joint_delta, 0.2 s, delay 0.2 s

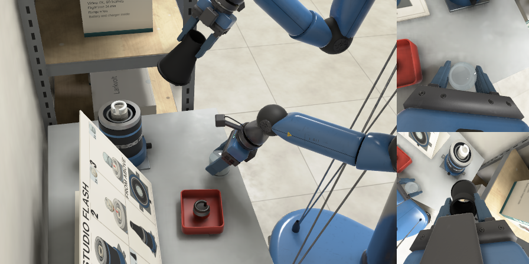R joints -16 9 124 -1 -100 -50, 535 -88 297, 53 13 -84, 79 -45 43, 52. L joints -28 -11 96 -11 -51 -161, 451 51 33, 56 -14 -82, -24 -97 0, 56. Torso joints 741. Camera 446 1050 1029, 4 -74 -67, -100 -8 3

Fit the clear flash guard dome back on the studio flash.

R500499501499500500491 L500497516502486496490
